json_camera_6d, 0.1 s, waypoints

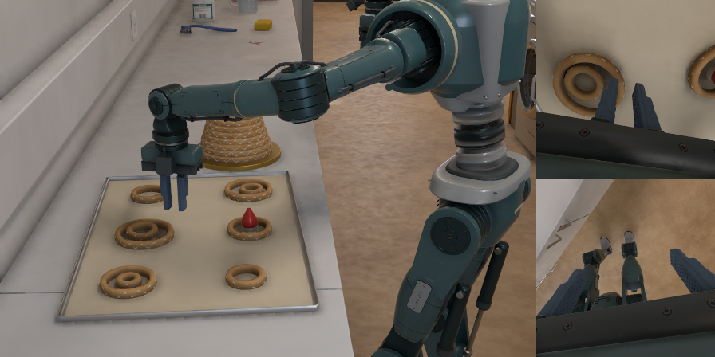R 273 -296 2001, 1 93 37, 57 -31 76, 110. L -184 49 1573, 1 93 37, 96 9 -25, 20. Base. Camera 689, -1 -93 -37
{"right": {"position": [0.273, -0.296, 2.001], "rotation": [-0.824, -0.198, 0.531, 0.567, -0.311, 0.763], "gripper": 0.110}, "left": {"position": [-0.184, 0.049, 1.573], "rotation": [0.268, -0.360, 0.894, 0.963, 0.086, -0.254], "gripper": 0.020}, "base": [0.000, 0.000, 0.000]}

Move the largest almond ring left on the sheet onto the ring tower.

{"right": {"position": [0.273, -0.296, 2.001], "rotation": [-0.824, -0.198, 0.531, 0.567, -0.312, 0.763], "gripper": 0.110}, "left": {"position": [-0.194, 0.086, 1.551], "rotation": [0.209, -0.359, 0.910, 0.978, 0.060, -0.201], "gripper": 0.020}, "base": [0.000, 0.000, 0.000]}
